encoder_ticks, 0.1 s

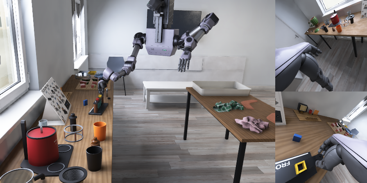R joints 40 -2 47 -33 -106 119, 555 -353 125, 0 1 -100, -52 -85 -1, 24, tips 14 27 124, 22 66 125, 5 66 125, -12 43 56, -28 40 51. L joints -25 133 126 52 -26 87, 517 347 406, 0 0 -100, -100 0 0, 96, tips 15 12 123, 26 -105 124, 5 -106 125, -16 -106 122, -40 -102 103. Torso joints 774. Base. Camera 2310 773 743, -88 -39 -28, -41 91 3
2508,2027,2579,1673,838,3398,24,14,27,124,22,66,125,5,66,125,-12,43,56,-28,40,51,1760,3560,3485,2638,1756,3043,96,15,12,123,26,-105,124,5,-106,125,-16,-106,122,-40,-102,103,774,0,0,2048

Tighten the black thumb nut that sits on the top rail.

2380,2016,2789,1601,965,3070,33,15,23,124,22,70,125,5,71,126,-12,41,61,-28,39,55,1760,3559,3485,2636,1755,3045,96,15,12,123,26,-105,124,5,-106,125,-16,-106,122,-40,-102,103,774,0,0,2048
